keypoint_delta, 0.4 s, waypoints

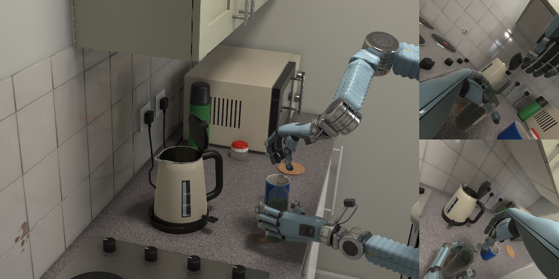R 224 697 1402, 0 100 0, -62 0 79, 34, tips 16 64 127, 25 114 127, 7 115 128, -11 115 123, -28 118 106. L 229 830 1401, -6 9 99, 100 0 6, 75, tips 16 -44 128, 25 -135 127, 7 -136 127, -11 -135 122, -28 -138 107. Camera 943, 2 41 91, 100 -4 0

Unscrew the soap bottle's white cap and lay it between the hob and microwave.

R500500500503500496497500503t500500500i500501500m500500500r500500500l500500500 L501500504491501499507501500t500493500i500505500m500505500r500505500l500504500
